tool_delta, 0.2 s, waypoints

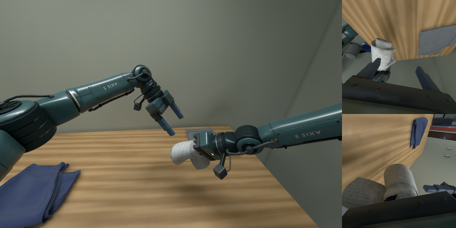R 44 332 345, -77 54 35, -63 -74 -25, 4. L 19 258 416, 59 80 -12, 35 -11 93, 95. Base. Head -5 28. Camera 1349, 0 46 89, 100 0 0

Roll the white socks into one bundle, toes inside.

R500500500500500500496 L500500500 B500500500
